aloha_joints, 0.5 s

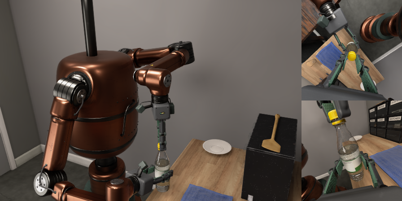R joints -10 24 14 104 -80 82 -80, 403 -218 89, 33 91 -26, 94 -34 0, 59. L joints 105 10 -75 96 100 -86 133, 404 -218 225, 1 1 -100, -43 90 0, 30. Torso joints 466. Camera 681 -1087 770, -32 87 -37, 94 33 -4
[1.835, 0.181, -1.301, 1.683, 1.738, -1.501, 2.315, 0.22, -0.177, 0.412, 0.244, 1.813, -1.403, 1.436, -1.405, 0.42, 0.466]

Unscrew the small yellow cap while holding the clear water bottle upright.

[1.856, 0.191, -1.296, 1.678, 1.771, -1.495, 2.693, 0.15, -0.177, 0.411, 0.243, 1.812, -1.403, 1.436, -1.403, 0.38, 0.466]
